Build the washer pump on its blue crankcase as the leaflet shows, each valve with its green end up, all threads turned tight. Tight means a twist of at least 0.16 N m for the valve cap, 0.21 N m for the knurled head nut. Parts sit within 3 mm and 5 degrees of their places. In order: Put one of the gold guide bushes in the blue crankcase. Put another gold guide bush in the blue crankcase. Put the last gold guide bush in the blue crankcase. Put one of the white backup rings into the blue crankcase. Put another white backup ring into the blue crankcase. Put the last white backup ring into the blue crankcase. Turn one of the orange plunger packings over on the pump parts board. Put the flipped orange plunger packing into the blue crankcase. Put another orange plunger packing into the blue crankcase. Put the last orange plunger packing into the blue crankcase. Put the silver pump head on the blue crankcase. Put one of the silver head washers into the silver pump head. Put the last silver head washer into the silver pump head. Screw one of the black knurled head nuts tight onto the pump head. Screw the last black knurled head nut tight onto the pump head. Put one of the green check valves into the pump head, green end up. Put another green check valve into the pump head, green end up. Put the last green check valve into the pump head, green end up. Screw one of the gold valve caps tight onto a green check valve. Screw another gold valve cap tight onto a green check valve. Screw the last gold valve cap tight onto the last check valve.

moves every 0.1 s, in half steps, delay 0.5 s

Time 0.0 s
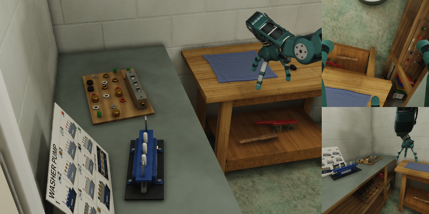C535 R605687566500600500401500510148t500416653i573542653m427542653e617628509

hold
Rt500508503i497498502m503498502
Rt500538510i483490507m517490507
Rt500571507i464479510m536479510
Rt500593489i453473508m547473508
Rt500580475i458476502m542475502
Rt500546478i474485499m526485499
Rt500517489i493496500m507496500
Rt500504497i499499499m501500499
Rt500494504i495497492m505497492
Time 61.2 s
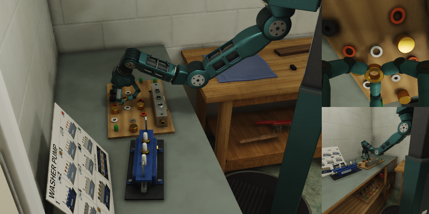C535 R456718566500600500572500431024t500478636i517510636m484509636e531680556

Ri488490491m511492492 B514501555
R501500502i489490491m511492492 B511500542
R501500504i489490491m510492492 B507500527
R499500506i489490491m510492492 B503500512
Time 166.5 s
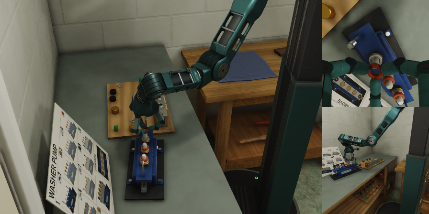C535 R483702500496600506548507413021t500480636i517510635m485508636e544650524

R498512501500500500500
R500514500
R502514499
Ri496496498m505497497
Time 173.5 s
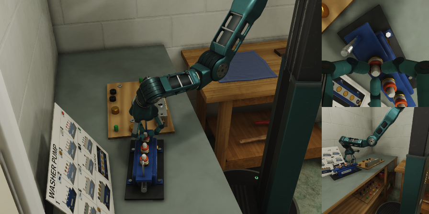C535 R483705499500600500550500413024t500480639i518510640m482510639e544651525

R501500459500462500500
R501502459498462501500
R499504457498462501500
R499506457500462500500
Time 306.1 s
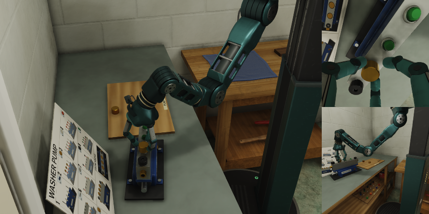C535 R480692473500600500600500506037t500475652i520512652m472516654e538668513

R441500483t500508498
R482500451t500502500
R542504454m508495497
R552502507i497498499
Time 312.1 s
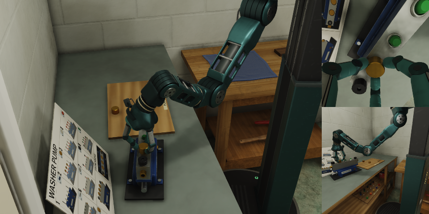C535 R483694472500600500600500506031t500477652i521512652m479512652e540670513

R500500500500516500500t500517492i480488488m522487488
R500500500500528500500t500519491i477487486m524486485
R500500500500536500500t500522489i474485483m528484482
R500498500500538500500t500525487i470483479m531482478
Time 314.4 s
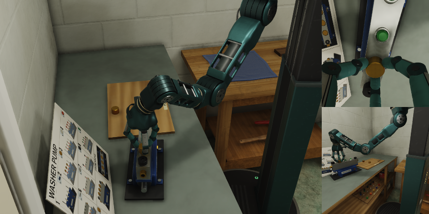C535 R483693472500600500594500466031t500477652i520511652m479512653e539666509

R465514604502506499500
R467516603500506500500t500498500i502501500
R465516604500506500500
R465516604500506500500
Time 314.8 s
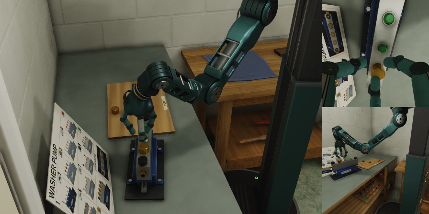C535 R478686485500600500593500463043t500470652i525515652m474515652e535668515

R465516604501506502500
R465518604501506502500
R465516601500506500500
R465516601500506500500
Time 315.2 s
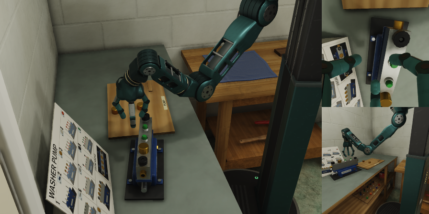C535 R471689507500600500591500459056t500464652i531518652m469518653e531672528

R464516603501506502500
R465518604501506502500
R465524601500506500500
R467534597500506500500
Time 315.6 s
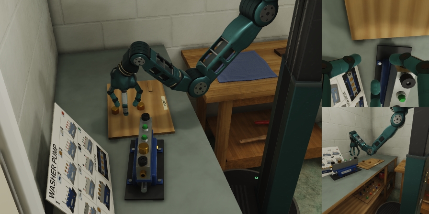C535 R463693530500600500589500454057t500463652i532518652m469518653e528675541

R472552584501506502500
R478568566
R487574538501502502500
R496568514
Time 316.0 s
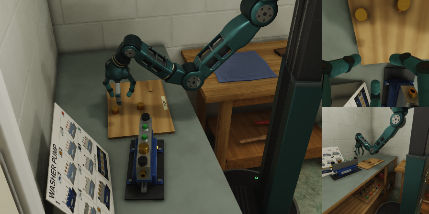C535 R455696553500600500587500451057t500463652i532518652m469518653e525674552

R498550501
R502532499
R502516499
hold
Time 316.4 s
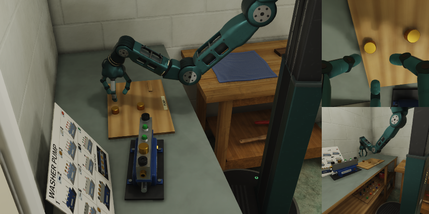C535 R450709570500600500585500448057t500463652i532518652m469518653e526675559

hold
R492516496t500502500i498499500m503498500
R485530494500498500500t500504500i496498500m505497500
R488534494
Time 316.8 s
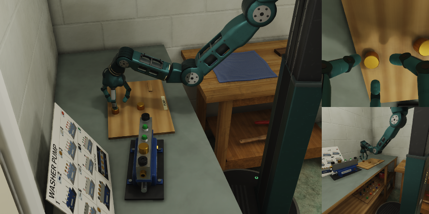C535 R449719570500600500585500447057t500463652i532518652m469518653e528677559

R496530498500498500500t500504500i496498500m505497500
R502522499t500504500i496498500m505497500
R502512499t500504500i496498500m505497500
R500506500t500504501i496498500m505497500
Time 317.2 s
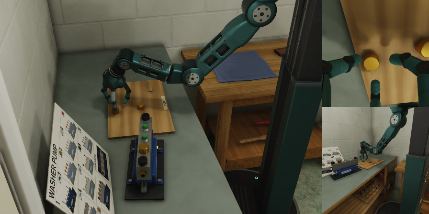C535 R448722570500600500585500448053t500465652i530517652m471517653e528677559

Rt500504501i496498500m505497500
Rt500505500i496498500m505497500
Rt500506500i496498500m505497500
Rt500506500i496498500m505497500
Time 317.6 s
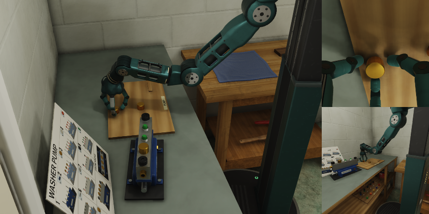C535 R447727569500600500586500449043t500469652i526515652m476514653e528677559

Rt500500499i498499500m501500499
Rt500505497i494496497m508496496
Rt500510495i487493494m514492493
Rt500515494i483490491m518490490
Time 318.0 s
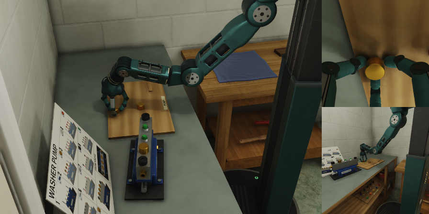C535 R447727569500600500586500449032t500475653i522513652m481511653e528677559

Ri484491492m517490491
R500498500
R500484497
R504466492500498500500
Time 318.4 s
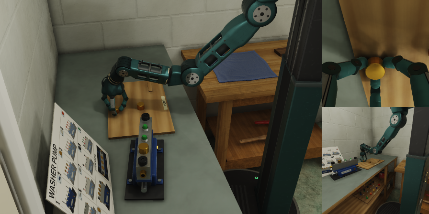C535 R447727569500600500586500449028t500476652i520512652m483510652e528677559

R510446474500492500500
R520432454500488500500
R528430435500482500500
R535438419499476498500
R539450411499474498500
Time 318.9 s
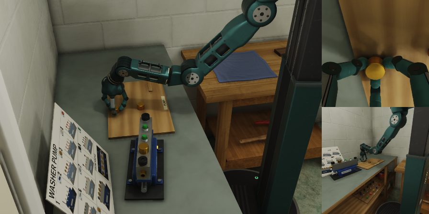C535 R447725569500600500586500449027t500477652i520511652m483510652e528677559

R541456407499474498500
R540460405500474500500
R540460405502474499500
R540460405500472497500
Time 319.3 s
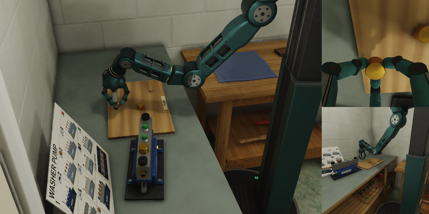C535 R452711558499600500591501458027t500477652i520511652m483510652e530678553

R540460405499472498500
R540462405499474498500
R541460404499474498500
R541460404499472498500
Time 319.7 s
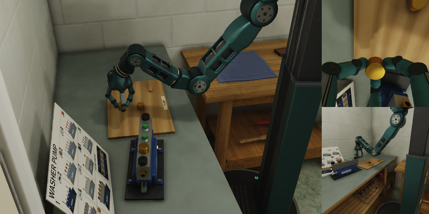C535 R461702537499600500597501477027t500477652i520511652m483510652e533680545

R541464407500472500500
R539470408500474500500
R536480413499478498500
R531498427499482498500
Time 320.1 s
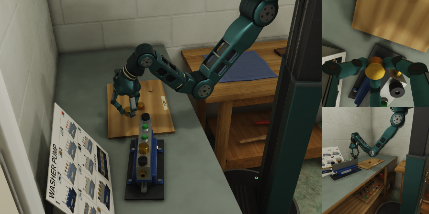C535 R470693516500600500600500497027t500477652i520511652m483510652e534677534

R523516446500484500500
R513524472498490501500
R504524489497496500500i485490492m515491492
R502514499i485490492m515491492
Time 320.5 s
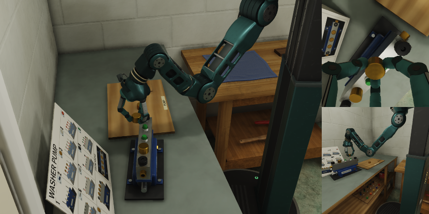C535 R478686496500600501598500518027t500477652i520511652m483510652e536674524

R500504500i485490492m515491492
Ri485490492m515491492
Ri485490492m515491492
Ri485490492m515491492
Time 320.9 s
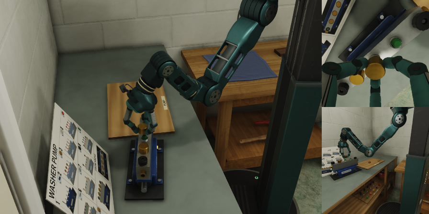C535 R483689486500600500596500527027t500477652i520511652m483510652e539675522

R503506500i485489492m515490492
R504514499i485489492
R503516498i485489492
R502514499i485489492
R500512500i485489492
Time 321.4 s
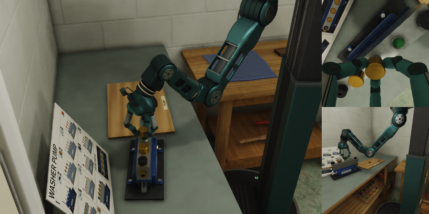C535 R483691486500600500596500527027t500477652i520511652m483510652e539676522

R500508500i485489492
R500504500i485489492m515490492
Ri485489492m515490492
Ri485489492m515490492
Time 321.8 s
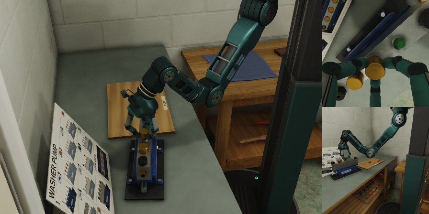C535 R483693485500600500596500527027t500477652i520511652m483510652e541677523

Ri485489492m515490492
R501500504t500510496i489492494m512493494
R505492529t500503499i496497498m504497498
R503486546t500499500i501500500m499500500
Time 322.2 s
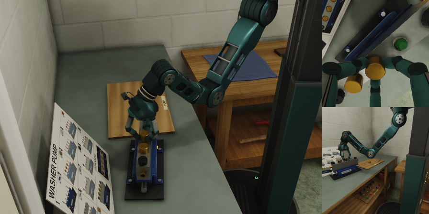C535 R483695485500600500596500527027t500477652i520511652m483510652e541678523

R474488515503500500500i504502501
R454492468t500501499m503498499
R496496450t500500499
R552502469t500501500m509495497
R547504521t500501500i496497499m504498498
R501500563i492496498m501499499
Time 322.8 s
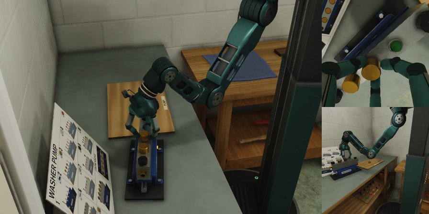C535 R483694489500600500596500528033t500474653i518510651m476514655e540678524

R459500532i497498500
R445500472t500508498
R493500449t500503499
R552504466t500501500m510494497
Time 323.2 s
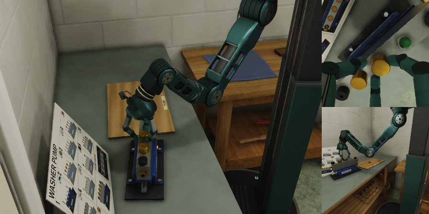C535 R486693483500600500596500528034t500474652i525514653m481511653e542678522

R549504520t500499500i496498498
R503500562i492496497m501499500
R458502534
R446502474t500508498i499500500m499501500
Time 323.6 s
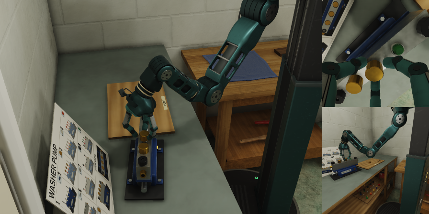C535 R479692485500600500596500528035t500476652i522513653m476514654e539675521

R492500451m506497498
R551504467t500501500m509495497
R549504520m505497498
R504500563t500499500i492495498m501499500
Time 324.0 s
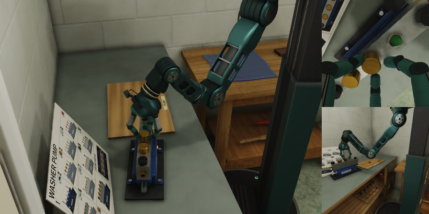C535 R483693489500600500596500528036t500473653i521512652m476514654e540678524

R458502534i497498499
R445502472t500508497m499500500
R493500449m506497498
R554504468t500501500i501500500m510494497
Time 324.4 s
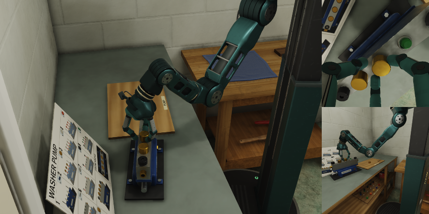C535 R485693483500600500596500528034t500475652i525515654m481511652e542678522

R549504520t500499501
R503500562i492496498m501499500
R458502534t500504499i497498499
R446502474t500508498m499501500
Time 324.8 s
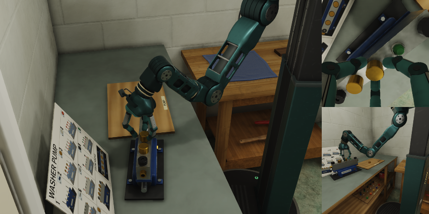C535 R479693485500600500596500528035t500476652i522513652m476514654e539675521

R493500452
R552504466t500501499m510495496
R549504520t500499500m505497498
R504498563i492495498m501499500
